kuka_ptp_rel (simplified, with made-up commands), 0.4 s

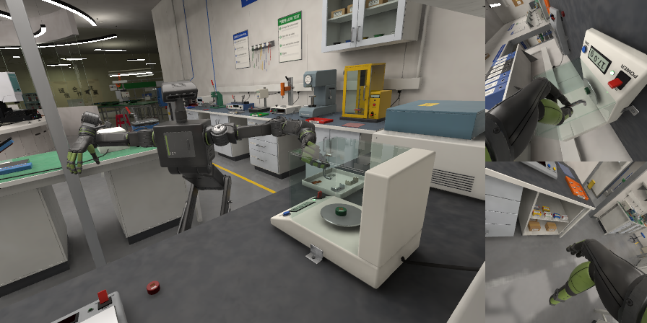R joints 98 78 -64 126 -96 92 -133, 397 -311 978, 0 0 -100, 100 0 0, 96, tips 15 -12 123, 21 106 124, 4 106 125, -13 107 122, -28 104 102. L joints 60 97 -52 78 118 -26 -104, 498 692 1002, 67 66 -34, -70 71 0, 0, tips 15 -40 124, 16 -56 126, 7 -45 64, -10 -42 56, -22 -41 51. Torso joints 261. Camera 1292 572 1292, -93 -18 -32, -17 98 -8

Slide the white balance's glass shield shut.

L: PTP_REL {A1 -0.06, A2 0.49, A3 -0.29, A4 0.59, A5 0.24, A6 0.35, A7 0.13}
L: SET_thumb({thumb_x -2.7, thumb_y 15.1, thumb_z 5.9})
L: SET_index({index_x -3.5, index_y -21.7, index_z 8.7})
L: SET_middle({middle_x 0.0, middle_y -0.1, middle_z 1.0})
L: SET_ring({ring_x 0.1, ring_y 1.0, ring_z 0.1})
